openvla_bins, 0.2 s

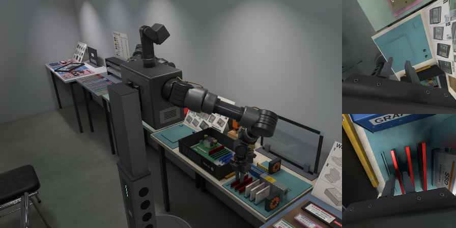R 380 361 1588, 7 91 42, 56 31 -76, 22. L -8 -55 2084, 7 90 42, 99 -3 -11, 33. Base. Camera 1054, -7 -91 -42

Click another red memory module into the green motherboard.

127 129 128 127 127 127 1 128 128 128 128 128 128 78 128 128 128
